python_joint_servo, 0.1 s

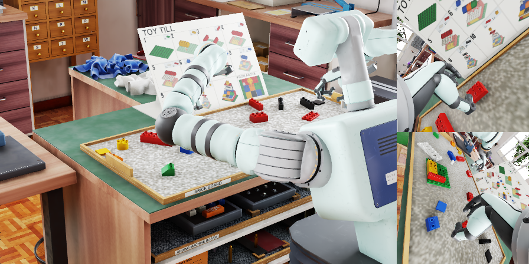R joints 53 124 -16 133 139 -51 11, 443 -241 96, 1 0 -100, 71 71 1, 18, tips 13 18 90, 14 61 92, 5 37 63. L joints 101 40 -48 83 87 -119 101, 695 83 67, 0 0 -100, -99 -14 0, 30, tips 13 -10 91, 13 -68 92, 5 -37 62. Torso joints 76. Camera -785 1135 723, 75 -55 -37, -59 -81 1
right.servo_j([0.930, 2.164, -0.271, 2.329, 2.428, -0.897, 0.185])
right.gripper.move(0.018)
right.move_thumb(0.013, 0.018, 0.090)
right.move_index(0.014, 0.061, 0.092)
right.move_middle(0.005, 0.037, 0.063)
left.servo_j([1.768, 0.698, -0.834, 1.446, 1.526, -2.070, 1.769])
left.gripper.move(0.030)
left.move_thumb(0.013, -0.010, 0.091)
left.move_index(0.013, -0.068, 0.092)
left.move_middle(0.005, -0.037, 0.062)
torso.move(0.076)

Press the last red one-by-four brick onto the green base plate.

right.servo_j([0.982, 2.119, -0.304, 2.332, 2.392, -0.940, 0.235])
right.move_index(0.014, 0.060, 0.092)
left.servo_j([1.763, 0.696, -0.835, 1.444, 1.521, -2.064, 1.766])
left.move_thumb(0.013, -0.009, 0.091)
left.move_middle(0.005, -0.037, 0.063)
